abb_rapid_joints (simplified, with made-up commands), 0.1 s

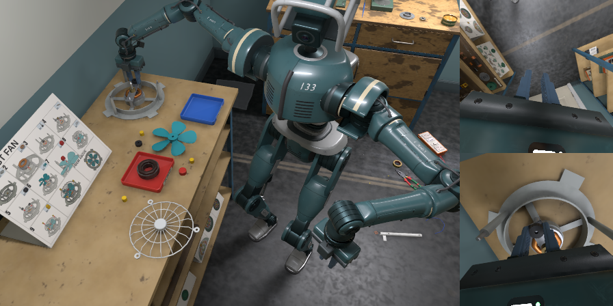R joints 39 106 -70 69 -66 68 115, 219 -724 68, -1 0 -100, -44 90 0, 26. L joints 86 71 -80 105 -89 97 -158, 429 366 149, 0 0 -100, 20 98 0, 20. Torso joints 412. Base. Camera 911 471 1065, -48 -45 -75, -66 75 -2
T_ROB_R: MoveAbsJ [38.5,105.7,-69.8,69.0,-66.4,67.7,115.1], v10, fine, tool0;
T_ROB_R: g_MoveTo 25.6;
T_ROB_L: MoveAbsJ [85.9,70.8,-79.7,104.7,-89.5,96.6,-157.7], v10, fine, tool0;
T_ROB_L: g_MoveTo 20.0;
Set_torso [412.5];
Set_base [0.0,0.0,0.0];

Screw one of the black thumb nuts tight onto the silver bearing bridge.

T_ROB_R: MoveAbsJ [36.1,106.4,-69.0,69.6,-64.7,66.2,142.8], v100, fine, tool0;
T_ROB_R: g_MoveTo 0.0;
T_ROB_L: MoveAbsJ [85.9,70.8,-79.7,104.7,-89.5,96.6,-157.8], v10, fine, tool0;
Set_base [-0.2,-0.2,0.0];
